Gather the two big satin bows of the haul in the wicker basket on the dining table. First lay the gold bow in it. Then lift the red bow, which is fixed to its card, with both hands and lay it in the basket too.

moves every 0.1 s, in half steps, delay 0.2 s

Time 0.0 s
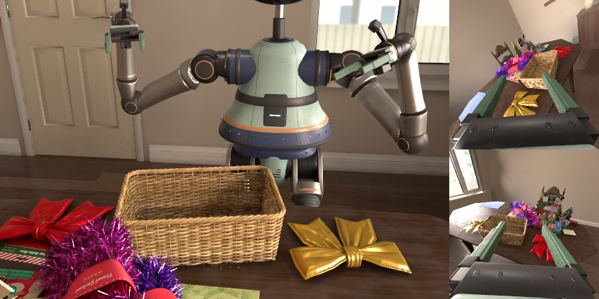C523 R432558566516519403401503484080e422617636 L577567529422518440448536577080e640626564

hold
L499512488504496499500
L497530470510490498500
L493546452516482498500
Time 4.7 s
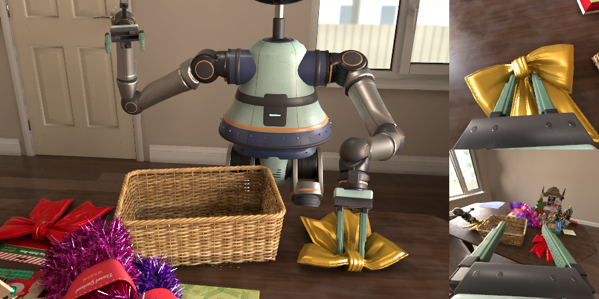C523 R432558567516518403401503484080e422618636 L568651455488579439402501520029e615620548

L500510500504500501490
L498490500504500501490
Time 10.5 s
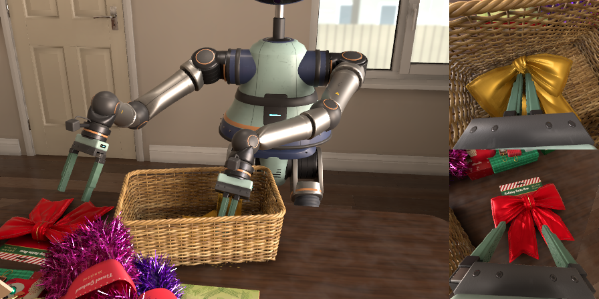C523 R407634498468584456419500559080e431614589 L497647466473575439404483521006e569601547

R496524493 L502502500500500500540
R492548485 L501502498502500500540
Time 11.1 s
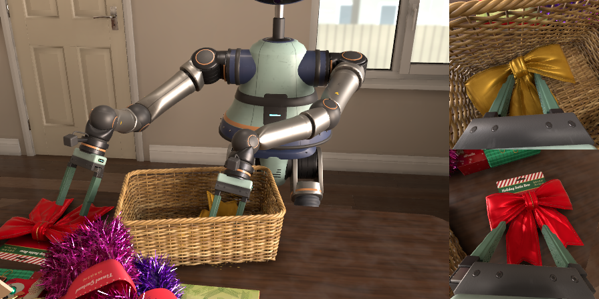C523 R405645495468584456419500559080e433616589 L496647466472575439404482522052e569601547

R494540493500500500460
R495536495500500500460
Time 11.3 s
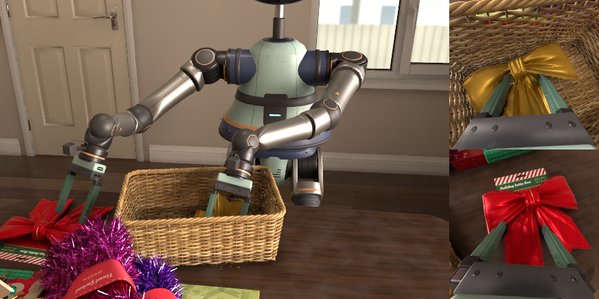C523 R404651493468584456419500558076e433617588 L496647466473575439404482522075e569600547

R497522497500500500490
R496522499502500500490 L506504499501500498500
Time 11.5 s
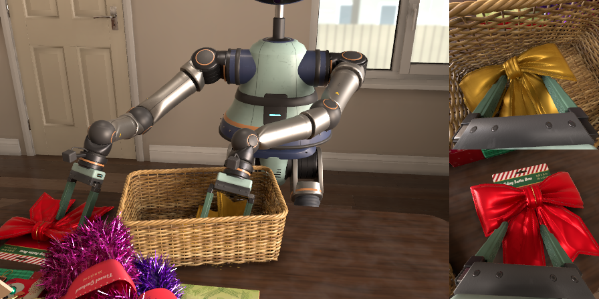C523 R404652493468583455419501558059e434618588 L497646466473574439404482521079e569600547

R498522499504500499490 L508488506503498497500
R498522500504500499490 L513464513
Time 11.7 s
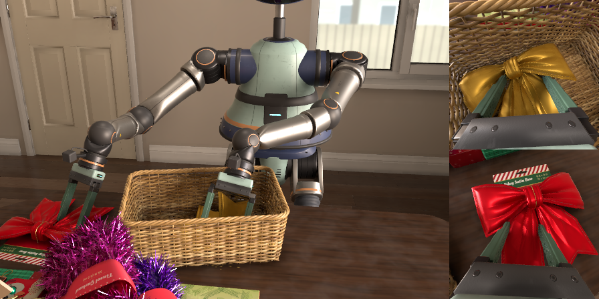C523 R404652493468583454419501558057e434618589 L497646466473575439404483522079e569600547

R498522500502500500490 L512438516
R497522503502500500490 L509418512
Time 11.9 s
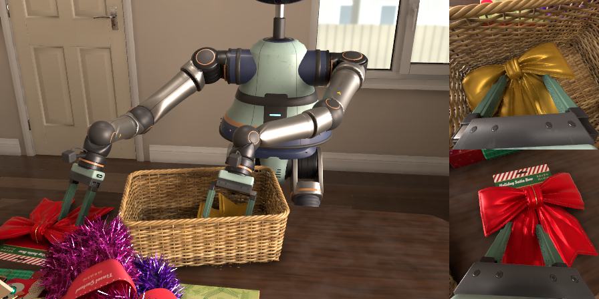C523 R404652492468583454419501558045e434618588 L499641469474575440404483520079e572600545

R499522502504502499490 L503408505
R499522502504502499490 L497402503501502498500
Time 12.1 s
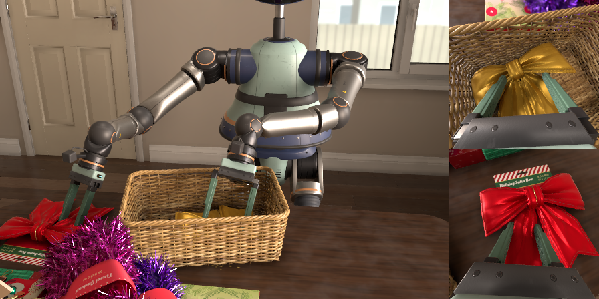C523 R404652492468583454419501558041e434618589 L500634470474575440404483520079e575597543

R500522500504500499490 L487410515500510498500
R499522502504500499490 L476418530498520499500
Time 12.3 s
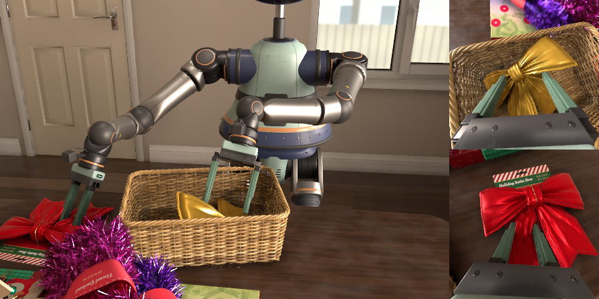C523 R404652492468583454419501558030e434618589 L499620471474576440404483522080e575591542

R497522503504500499490 L471450542496528499500
R497520507504500499490 L464482549494534499500
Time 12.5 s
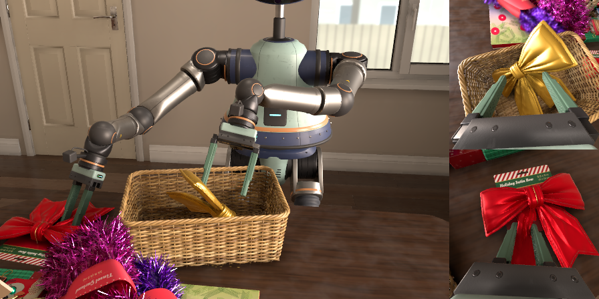C523 R404652492468583454419501558026e434618588 L497613474470575441405484528080e576587542

R501512522504496499490 L463500554496536499500
R507506546506490499490 L462504556496536499500
